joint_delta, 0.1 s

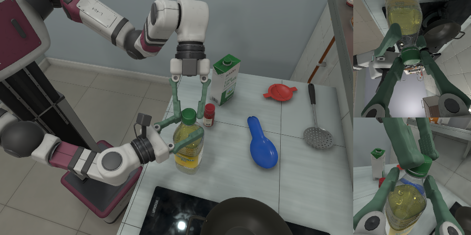R joints 51 -9 32 -87 49 -100, 601 140 268, 35 93 -8, 94 -35 0, 52. L joints 52 20 92 55 -104 -23, 599 140 321, 34 -57 -75, 86 52 -1, 35. Torso joints 887. Camera 782 -128 742, -38 46 -81, 81 58 -5

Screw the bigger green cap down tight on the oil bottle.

R499503497500509499497 L509513494533493487465
